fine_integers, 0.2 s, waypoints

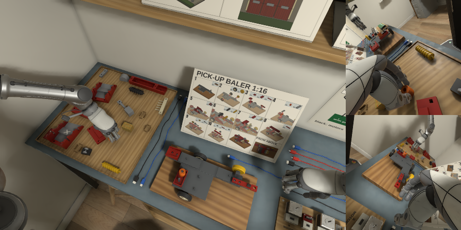R 632 -249 149, 0 1 -100, -23 97 1, 40, tips 14 23 134, 25 79 135, 6 79 135, -11 79 131. L 423 449 38, 0 0 -100, -10 100 0, 16, tips 16 -34 134, 26 -67 135, 7 -67 135, -11 -44 68. Base. Camera 274 -42 852, 42 35 -84, 61 -79 -2
63246,-24873,14864,3669,-31191,-96,3954,1402,2298,13425,2491,7865,13548,624,7879,13501,-1128,7948,13147,42254,44881,3770,-1508,31373,-37,1641,1590,-3424,13384,2562,-6654,13523,721,-6718,13537,-1072,-4382,6796,0,0,0

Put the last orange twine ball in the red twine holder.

63242,-24888,14870,3669,-31193,-94,3974,1413,2284,13362,2478,7873,13488,624,7931,13501,-1127,7954,13144,42248,44503,4169,-1441,31379,-39,181,1667,-4300,13163,2459,-6139,13413,705,-6217,13418,-1073,-4383,6562,0,-1,-1
